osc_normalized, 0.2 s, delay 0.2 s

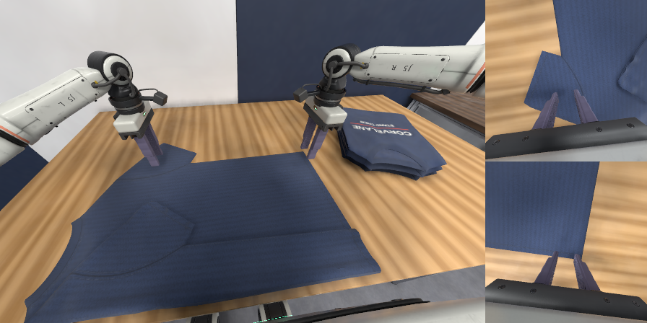R 523 -284 53, -1 0 -100, 100 0 -1, 40. L 570 215 44, -1 0 -100, -100 -1 1, 40. Base. Head -8 45. Camera 150 -11 408, 70 -10 -71, -14 -99 0

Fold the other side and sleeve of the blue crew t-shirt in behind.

[0.034, -0.002, -0.047, 0.000, 0.000, 0.000, 0.38, 0.139, 0.021, -0.034, -0.007, -0.002, -0.001, 0.38, 0.000, 0.000, 0.000, 0.000, 0.000]
